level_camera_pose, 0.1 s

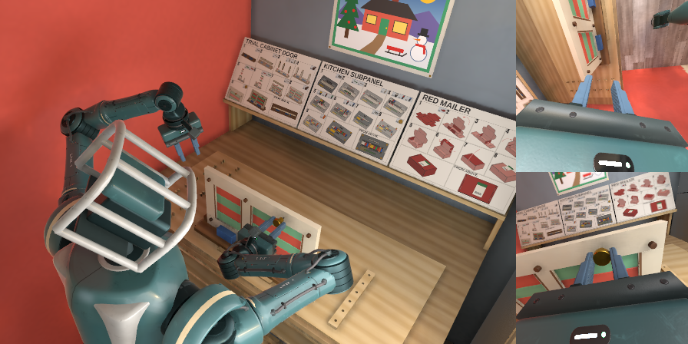R 81 889 912, 63 -1 78, 78 0 -63, 28. L -182 706 1009, 16 97 19, -87 23 -43, 36. Base. Camera 1154, 2 61 80, 100 -3 0
R520722478563499578578500437028 L454676502516597519413523457036 B500500500

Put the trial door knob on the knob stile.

R521722478563499578578500437000
